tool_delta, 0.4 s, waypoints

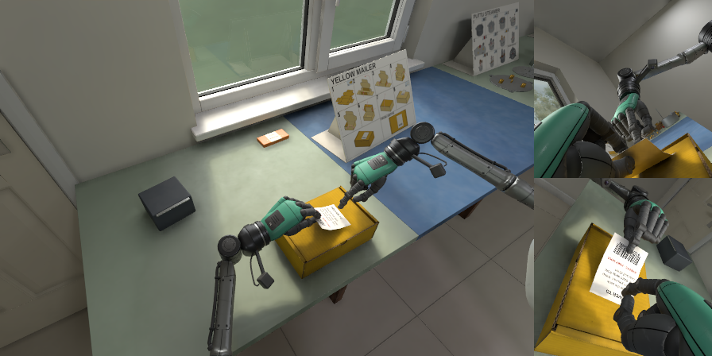R 243 578 499, -9 100 -2, -97 -10 -24, 0, tips 33 78 94, 28 110 121, 5 41 64, -10 37 59, -22 37 55. L 109 560 422, 73 54 42, -47 84 -26, 0, tips 16 -44 123, 16 -55 125, 7 -45 63, -10 -43 56, -22 -42 51. Base. Camera 679, -1 70 71, 100 2 0

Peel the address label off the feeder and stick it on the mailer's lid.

R502507532500500500500i500500500m500500500r500500501l500500500 L500501501500500500500t501495498i501508497m500500500r500500500l500500500 B500500500
